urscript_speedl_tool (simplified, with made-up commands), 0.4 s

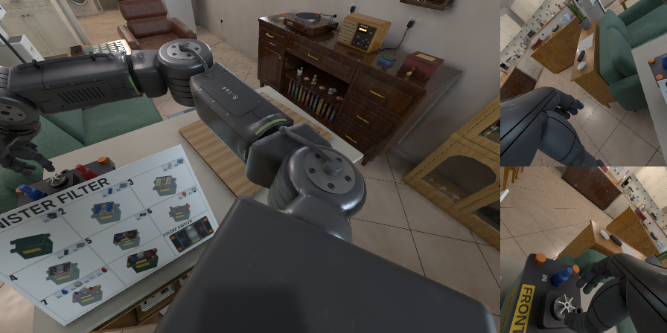R -493 340 263, -1 100 3, -100 -1 -5, 34, tips 13 16 104, 20 63 106, 6 63 106, -9 34 52, -18 33 47. L -520 165 -84, 0 100 0, 89 0 -45, 81, tips 13 10 103, 18 -89 104, 3 -90 105, -11 -90 102, -24 -88 86. Base. Head -63 52. Camera 1409, 0 78 62, 100 0 0

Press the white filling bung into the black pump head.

right: speedl(in_tool([-0.075, -0.228, 0.017, 0.00, 0.00, 0.00]), a=5)
right: rq_move(146)
right: set_thumb([0.000, 0.000, 0.000])
right: set_index([0.000, 0.000, 0.000])
right: set_middle([0.000, 0.000, 0.000])
right: set_ring([0.000, -0.002, 0.007])
right: set_little([-0.001, 0.001, 0.004])
left: speedl(in_tool([0.002, 0.000, 0.000, 0.00, 0.00, 0.00]), a=5)
left: rq_move(0)
left: set_thumb([0.000, 0.000, 0.000])
left: set_index([0.000, 0.000, 0.000])
left: set_middle([0.000, 0.000, 0.000])
left: set_ring([0.000, 0.000, 0.000])
left: set_little([0.000, 0.000, 0.000])
set_base([0.000, 0.000, 0.000])
set_head([0.00, 0.00])
